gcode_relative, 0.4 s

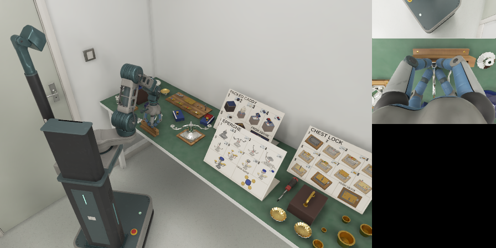R 396 -229 861, -10 7 -99, 98 16 -9, 19, tips 0 -20 158, 20 0 158, 0 18 158, -17 0 158. Base. Camera -1013 -677 2001, 78 12 -62, 15 -99 0

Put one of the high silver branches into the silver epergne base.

G91 G1 X0.0 Y0.0 Z0.0 A0.0 B0.0 C0.0 S0.0
M100 (thumb) 0.0 15.4 -9.9
M100 (index) -23.6 0.0 -15.9
M100 (middle) 0.0 -24.7 -16.4
M100 (ring) 24.7 0.0 -16.4
